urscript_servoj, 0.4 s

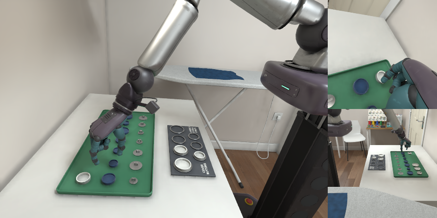R joints 10 71 27 83 25 2 -71, 629 162 66, -2 1 -100, 76 65 -1, 34, tips 15 13 125, 15 81 126, 6 44 74, -10 40 66, -21 40 59. Torso joints 782. Camera 492 576 433, -2 -90 -44, -100 -2 8
servoj([0.1687, 1.2329, 0.4696, 1.4466, 0.4362, 0.0382, -1.2374])
rq_move(164)
set_thumb([0.015, 0.013, 0.125])
set_index([0.015, 0.081, 0.126])
set_middle([0.006, 0.044, 0.074])
set_ring([-0.010, 0.040, 0.066])
set_little([-0.021, 0.040, 0.059])
set_torso([0.782])

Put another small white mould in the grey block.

servoj([-0.0037, 1.3387, 0.3405, 1.1318, 0.4491, 0.2028, -1.1609])
rq_move(163)
set_index([0.015, 0.080, 0.126])
set_middle([0.006, 0.043, 0.073])
